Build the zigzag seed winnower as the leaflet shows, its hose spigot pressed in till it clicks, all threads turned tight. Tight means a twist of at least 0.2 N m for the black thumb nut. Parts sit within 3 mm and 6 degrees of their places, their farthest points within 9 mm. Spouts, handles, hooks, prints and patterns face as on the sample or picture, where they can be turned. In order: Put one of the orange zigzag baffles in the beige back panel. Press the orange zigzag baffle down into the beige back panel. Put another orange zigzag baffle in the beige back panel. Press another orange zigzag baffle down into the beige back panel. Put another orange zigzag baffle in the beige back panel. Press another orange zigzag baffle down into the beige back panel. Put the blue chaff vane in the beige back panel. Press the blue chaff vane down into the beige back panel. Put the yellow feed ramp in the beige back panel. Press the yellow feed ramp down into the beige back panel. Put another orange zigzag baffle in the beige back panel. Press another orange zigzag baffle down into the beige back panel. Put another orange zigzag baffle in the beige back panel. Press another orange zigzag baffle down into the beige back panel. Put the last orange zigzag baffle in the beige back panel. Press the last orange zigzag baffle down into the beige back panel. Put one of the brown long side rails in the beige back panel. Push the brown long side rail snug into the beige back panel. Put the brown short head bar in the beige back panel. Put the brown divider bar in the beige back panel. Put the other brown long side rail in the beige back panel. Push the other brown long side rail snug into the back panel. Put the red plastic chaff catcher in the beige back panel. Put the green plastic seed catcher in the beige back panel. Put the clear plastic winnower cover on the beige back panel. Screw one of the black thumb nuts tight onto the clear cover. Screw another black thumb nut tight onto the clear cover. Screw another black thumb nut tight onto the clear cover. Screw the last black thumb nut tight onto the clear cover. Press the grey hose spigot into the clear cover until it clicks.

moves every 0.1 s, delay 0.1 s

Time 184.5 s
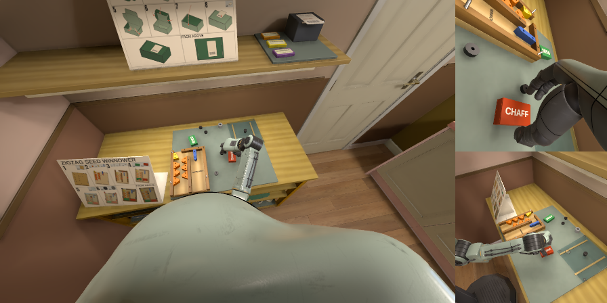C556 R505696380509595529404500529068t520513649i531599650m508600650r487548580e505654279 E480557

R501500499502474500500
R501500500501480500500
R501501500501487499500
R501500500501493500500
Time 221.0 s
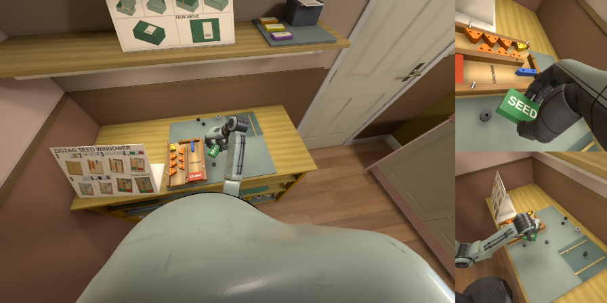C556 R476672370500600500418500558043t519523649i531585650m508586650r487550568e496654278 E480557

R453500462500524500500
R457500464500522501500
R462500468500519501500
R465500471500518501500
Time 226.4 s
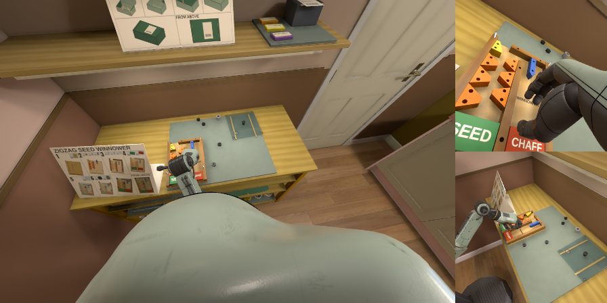C556 R451680354493600501512500599040t520526648i531585650m508586649r487549579e489659254 E480557

R539500544502518503500t500506500i499496500m500497500r500500498
R539500543502518503500t500500501i499500500m499500500r500499500
R539500543502518503500i500501500m500501500
R539500544503518503500t500497500r500500501
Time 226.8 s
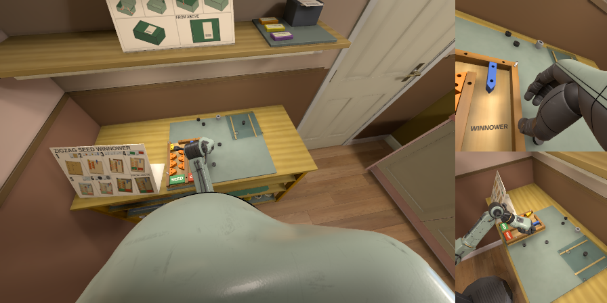C556 R468680373488599504538501592037t520528649i530584650m508584650r487548579e488657267 E480557

R539500543503519503500
R538499543503519502500
R538499543503518502500
R538500543504518502500
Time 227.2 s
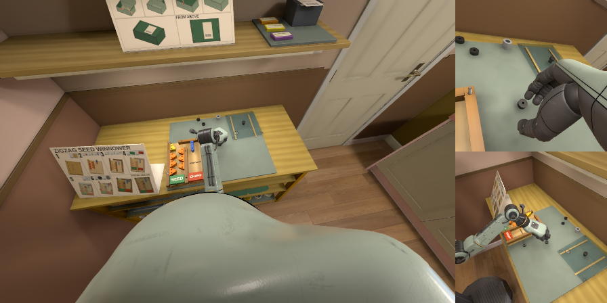C556 R485680393485598511562501578040t520527649i531585650m508586650r487548579e489653282 E480557

R539500544504518502500
R538499543504518502500
R538499543504518502500
R537500543504518501500
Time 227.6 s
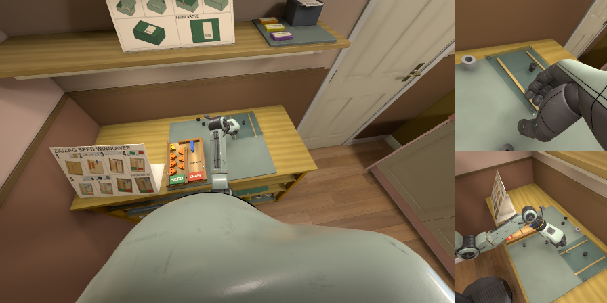C556 R502680412485597519581501559040t520526648i531585650m508586650r487548579e492645298 E480557

R535500540504517501500
R532499537504516501500
R528499534504514500500
R525499530504512500500
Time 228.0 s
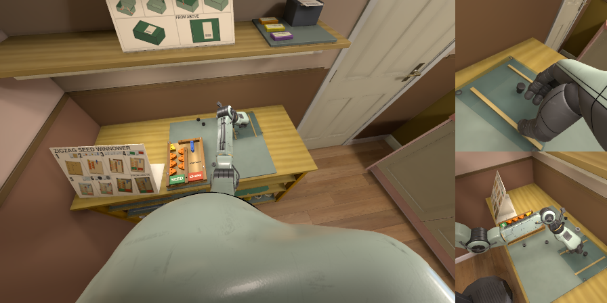C556 R518680429488595527593501537040t520526648i531586650m508586650r487548579e496632314 E480557

R522500526503511500500
R516503520503509500500
R511506514502506500500
R505505507
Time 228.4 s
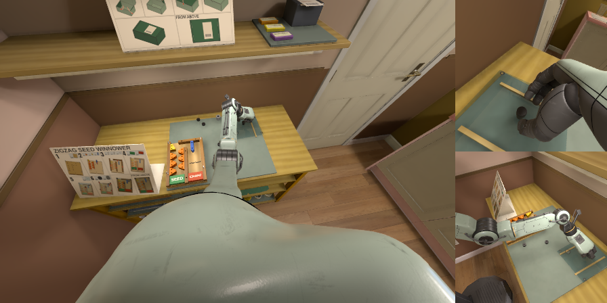C556 R527681440492594532597500523040t520526648i531586650m508586650r487548579e498620325 E480557

hold
hold
hold
R498507500t500502500i500498500m500498500
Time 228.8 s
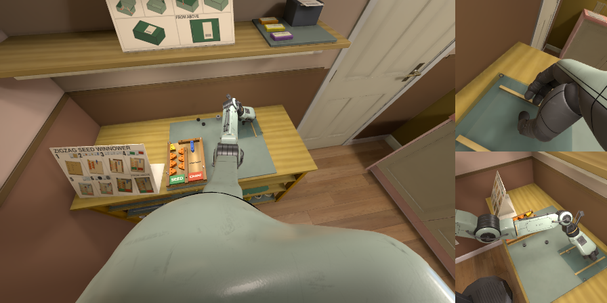C556 R528682441493594533598500522040t520526648i531585650m508586650r487548579e498619326 E480557

R498515500501500500500t500505500i500495500m500495500
R499517500
R500514500t500504500i500495500m500495500
R500509500t500504500i500495500m500495500
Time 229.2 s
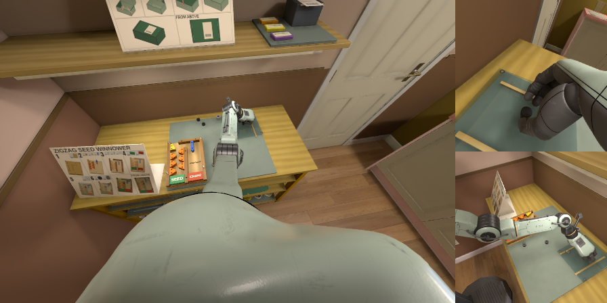C556 R527688441493594534598500522031t520531648i531581650m508581650r487548579e498618327 E480557

R500506500i500495500m500495500
Rt500504500i500495500m500495500
Rt500504500i500495500m500495500
R500500499t500504500i500495500m500495500
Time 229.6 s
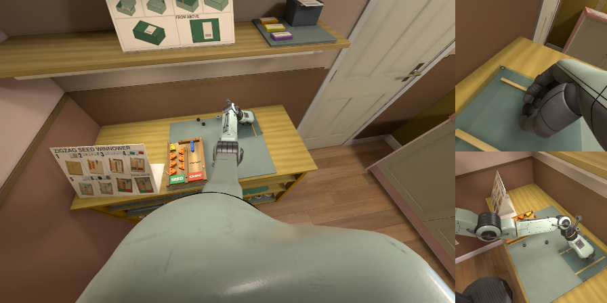C556 R527690441493594534598500522021t520535649i531575650m508575650r487548579e498617328 E480557

Rt499504500i500495500m500495500
Rt500503499i500498499m500498499
Rt500510497i499495498m499496498r500500498
R499500500t501518494i498492497m499493496r500500496
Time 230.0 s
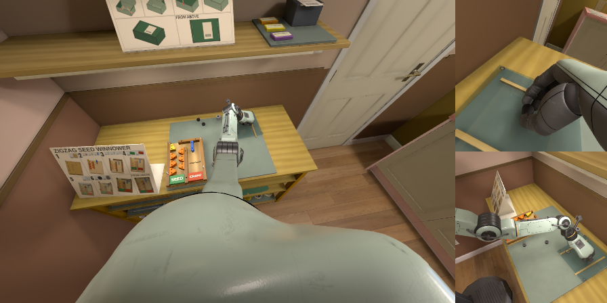C556 R527690441493594534598500522016t520537649i531572650m508572650r487549579e498618327 E480557

R499495500t502520494i498491497m499492496e500494501
R500487500i498490497m500491496r500500496e500486500
R501478500r500500497e500481500
R501475499i498489496r500500497e500480499
